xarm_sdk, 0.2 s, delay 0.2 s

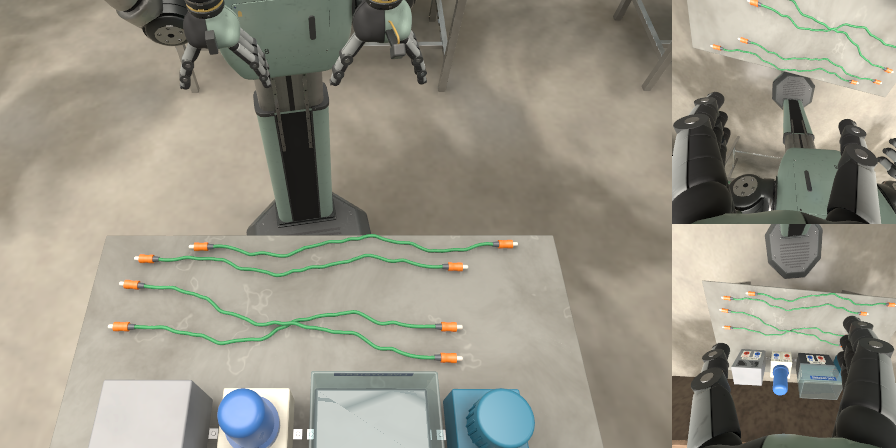R 310 -125 618, 0 0 -100, 0 100 0, 126, tips 0 -75 145, 23 74 147, 0 74 147, -23 74 147. L 382 146 651, 0 0 -100, 0 -100 0, 126, tips 0 76 145, 23 -74 147, 0 -74 147, -23 -74 147. Base. Camera 1042 -24 1286, -50 7 -86, 15 99 -1
right.set_servo_cartesian([310.3, -125.3, 618.3, 179.8, 0.0, -180.0])
right.set_gripper_position(850)
right.move_thumb(0.0, -75.3, 145.1)
right.move_index(23.0, 73.6, 146.7)
right.move_middle(0.0, 73.6, 146.7)
right.move_ring(-23.0, 73.6, 146.7)
left.set_servo_cartesian([381.5, 145.6, 651.5, -179.9, 0.0, 0.0])
left.set_gripper_position(850)
left.move_thumb(0.0, 75.8, 144.9)
left.move_index(23.0, -74.1, 146.5)
left.move_middle(0.0, -74.1, 146.5)
left.move_ring(-23.0, -74.1, 146.5)
base.move(0.0, 0.0, 0.0)

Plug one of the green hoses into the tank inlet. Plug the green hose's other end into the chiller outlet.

right.set_servo_cartesian([313.7, -123.9, 618.0, 179.9, -0.1, -180.0])
left.set_servo_cartesian([384.5, 147.7, 650.8, -180.0, 0.1, 0.0])
base.move(76.7, 80.4, -4.3)
